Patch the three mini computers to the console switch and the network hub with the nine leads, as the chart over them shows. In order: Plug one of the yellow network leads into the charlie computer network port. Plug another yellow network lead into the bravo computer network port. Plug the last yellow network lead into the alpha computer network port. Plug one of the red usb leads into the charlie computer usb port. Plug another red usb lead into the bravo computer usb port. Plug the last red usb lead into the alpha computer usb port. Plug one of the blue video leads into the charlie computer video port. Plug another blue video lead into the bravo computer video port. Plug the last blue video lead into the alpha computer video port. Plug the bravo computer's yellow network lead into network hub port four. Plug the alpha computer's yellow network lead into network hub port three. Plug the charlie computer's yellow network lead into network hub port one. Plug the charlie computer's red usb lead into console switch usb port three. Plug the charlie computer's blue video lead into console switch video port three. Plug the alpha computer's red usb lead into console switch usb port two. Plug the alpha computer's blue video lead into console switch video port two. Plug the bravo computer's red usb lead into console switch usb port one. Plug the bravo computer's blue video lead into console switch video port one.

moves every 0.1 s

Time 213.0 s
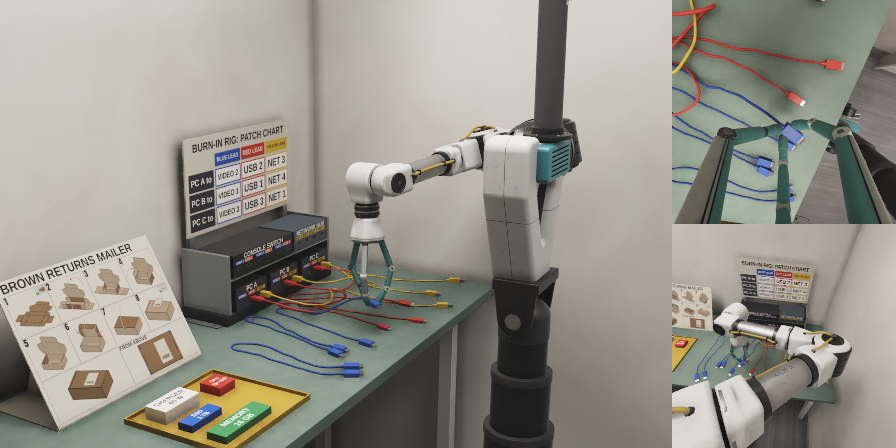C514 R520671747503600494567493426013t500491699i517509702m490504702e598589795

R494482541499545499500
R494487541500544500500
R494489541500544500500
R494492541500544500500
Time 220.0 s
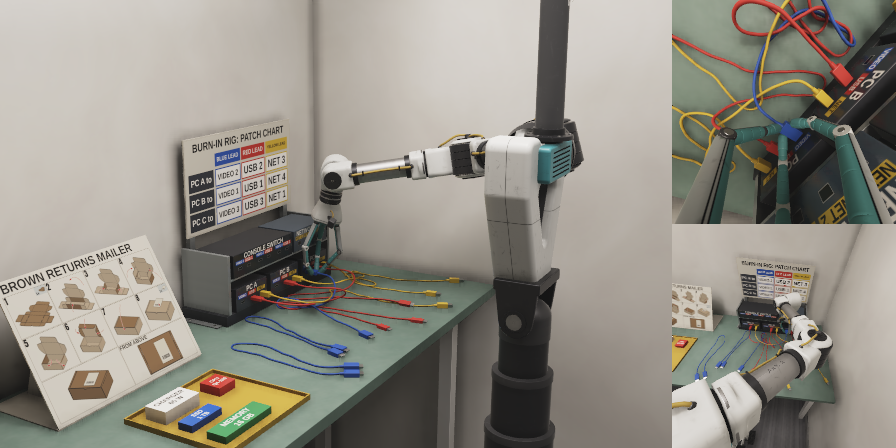C514 R486680830482598509408480535014t500490700i518506701m490503701e584594790

R494496500i471500492m517500495
R496498500i469501491m521500493
R498498499i468502490m523501491
R499498499
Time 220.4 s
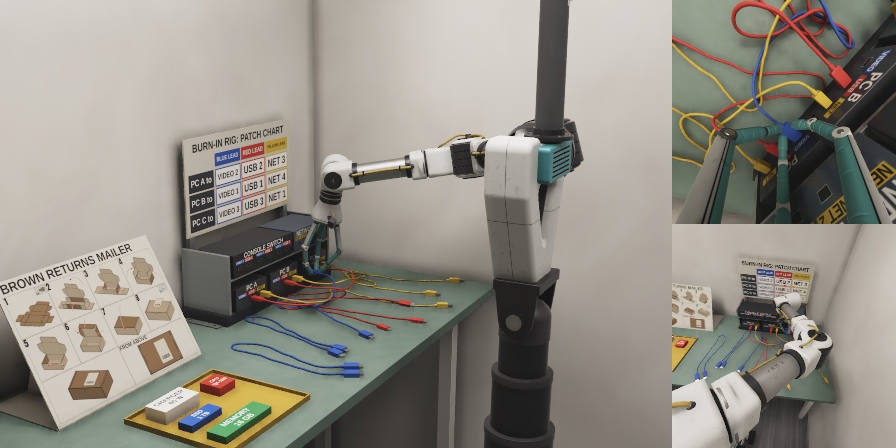C514 R486680829481598509408479534013t500491700i516510702m490504702e585594791

R499498499
hold
hold
hold
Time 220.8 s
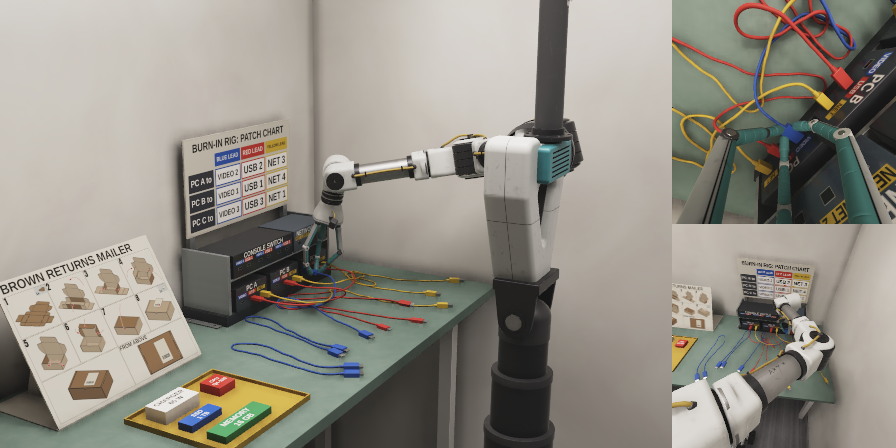C514 R487680829481598509408479534013t500494699i516512702m490506701e587594791

Rt500492500i504502500m496502500
Rt500488500i505503500m495503500
Rt500487499i506504500m493504500
Rt500490500
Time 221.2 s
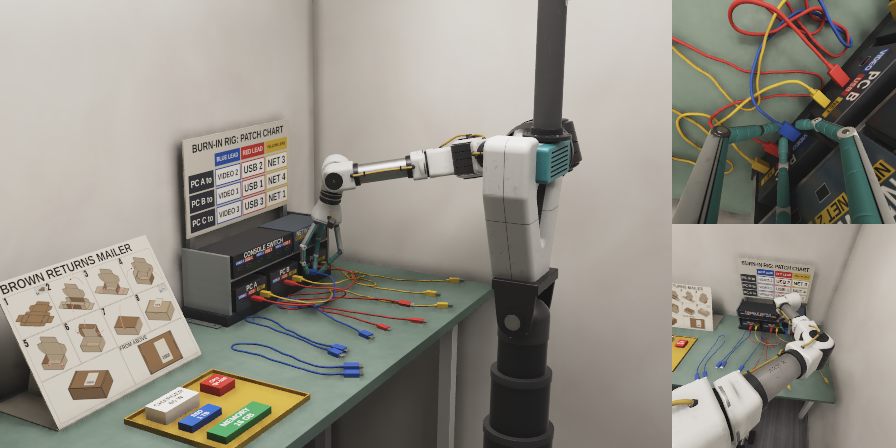C514 R486680829480598509409478534025t500485698i522515702m486506700e586594791

Rt500495501i499499500m499504501
Rt500502502i496498500m501505502
Rt500507501m503505503
Rt500507500i498499500m506504502
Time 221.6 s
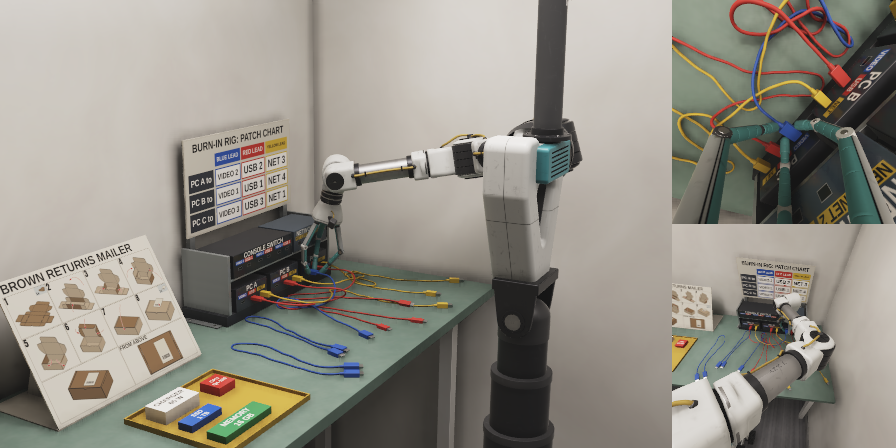C514 R486680829480598509409478535023t500486700i519514702m487510703e587594791

Rm507501500
Rm506498498
Rt500503500i498499500m505495496
Rt500505499i497498500m502494496
Rt500507499i496498500m499494496
R500497498t500508498m499496496
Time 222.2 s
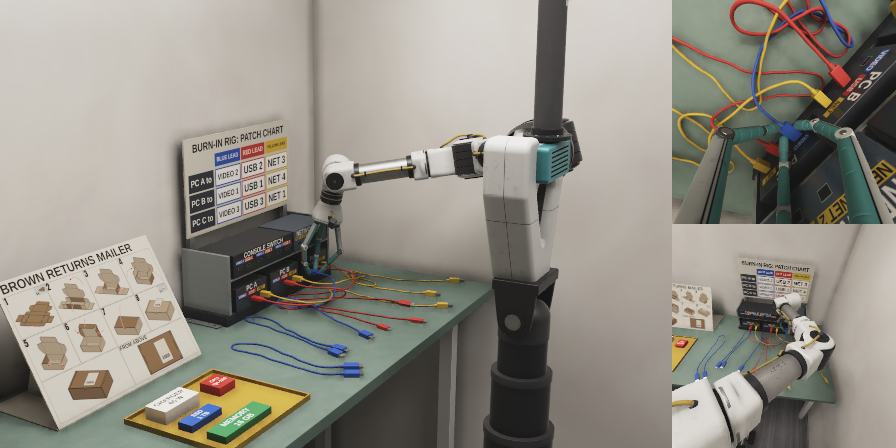C514 R486680829480598509409478535019t500488700i518513702m488505700e587594791

R503493497t500509497i496498499m499499498
R507485494t500509496m500503501
R516472489500499500500
R524461481500497500500
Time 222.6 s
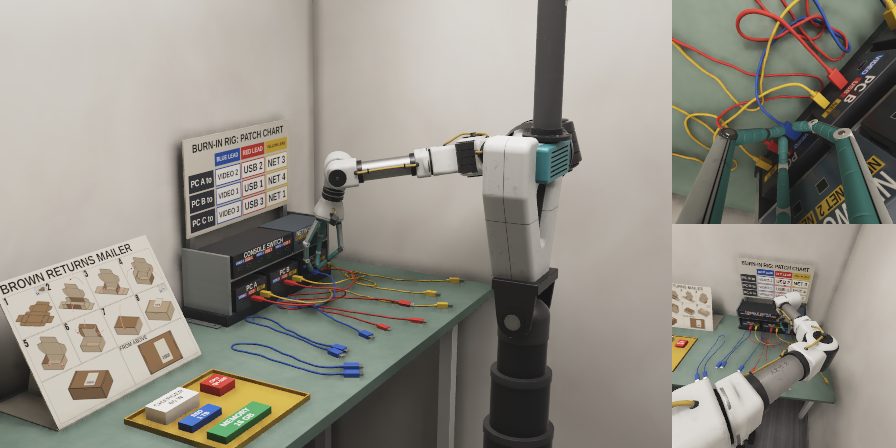C514 R488676828480598509409478534011t500497697i515512702m488506699e590593792

R527461465500488499500t500492503i504501499m500501501e536481511
R524467451500478499500i506501498
R515479458499479498500m499501500
R508490475499487499500
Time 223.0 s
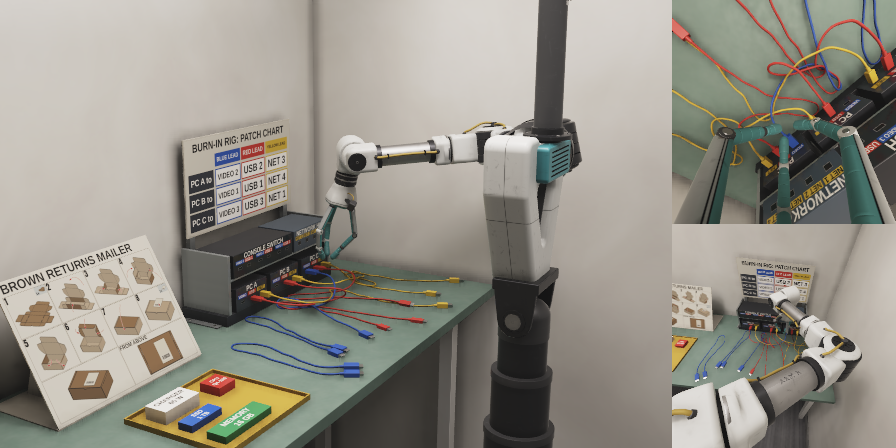C514 R496665815479598506404478516020t500489699i520512700m487507700e602587796

hold
hold
hold
R501498499500501500500
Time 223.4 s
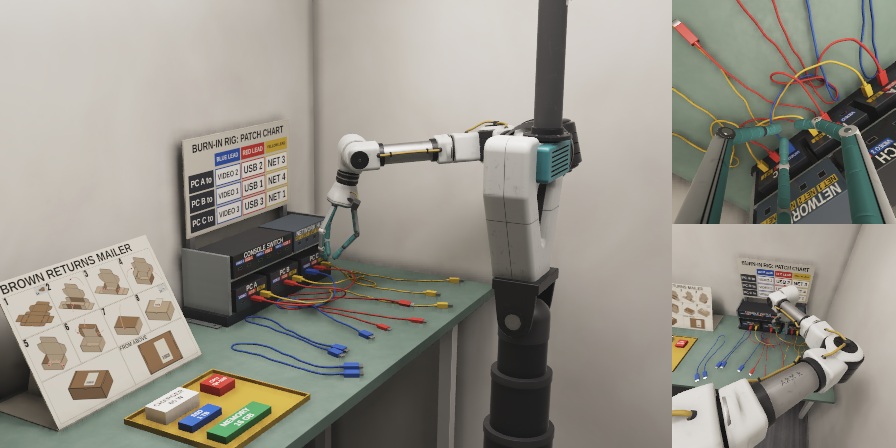C514 R497664813479598504403479512021t500489700i520512700m487508700e603587796

R501498496501499500500
R503497479501484499500
R504495459500466498500
R504494444500453497500
